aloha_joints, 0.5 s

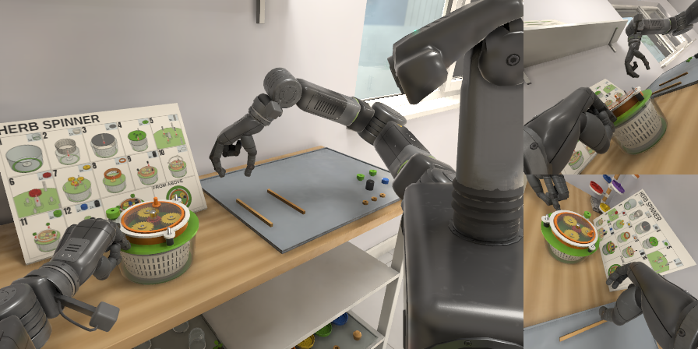R joints 123 71 -87 112 91 -76 25, 488 -296 148, 0 0 -100, 95 31 0, 44, tips 15 17 124, 24 76 125, 6 77 125, -10 40 66, -21 40 60. L joints 102 38 -102 84 13 34 75, 579 -9 96, 15 -75 -64, -12 63 -77, 0, tips 21 -44 80, 17 -51 125, 6 -44 74, -10 -40 66, -22 -39 60. Torso joints 176. Base. Camera 182 385 467, 30 -86 -40, -94 -34 2
[1.788, 0.659, -1.778, 1.474, 0.234, 0.585, 1.316, 0.00, 0.021, -0.044, 0.080, 0.017, -0.051, 0.125, 0.006, -0.044, 0.074, -0.010, -0.040, 0.066, -0.022, -0.039, 0.060, 2.145, 1.237, -1.520, 1.953, 1.588, -1.325, 0.437, 0.46, 0.015, 0.017, 0.124, 0.024, 0.076, 0.125, 0.006, 0.077, 0.125, -0.010, 0.040, 0.066, -0.021, 0.040, 0.060, 0.176, 0.000, 0.000, 0.000]

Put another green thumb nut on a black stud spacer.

[1.780, 0.653, -1.781, 1.466, 0.233, 0.587, 1.312, 0.00, 0.021, -0.044, 0.080, 0.017, -0.050, 0.124, 0.006, -0.043, 0.074, -0.010, -0.041, 0.067, -0.022, -0.039, 0.059, 2.106, 1.606, -1.459, 2.000, 1.708, -1.361, 0.092, 0.46, 0.015, 0.017, 0.124, 0.024, 0.077, 0.125, 0.006, 0.077, 0.125, -0.010, 0.040, 0.066, -0.021, 0.040, 0.060, 0.176, 0.000, 0.000, 0.000]
